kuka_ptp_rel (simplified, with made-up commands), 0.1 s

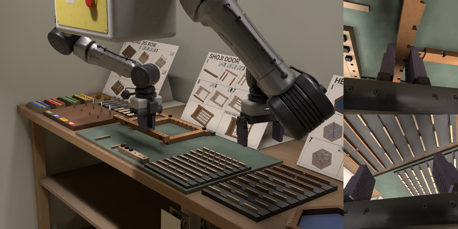R joints 14 47 -51 128 39 -95 -15, 304 -221 153, 0 0 -100, -96 26 0, 94. L joints 18 56 -70 121 35 -74 -24, 261 254 77, 0 0 -100, 100 0 0, 19. Torso joints 625. Base. Camera -652 -1125 581, 57 78 -27, 80 -59 -1

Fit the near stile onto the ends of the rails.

L: PTP_REL {A1 0.05, A2 1.56, A3 0.36, A4 -1.60, A5 1.41, A6 2.37, A7 -2.06}
L: GRIP(0.5)
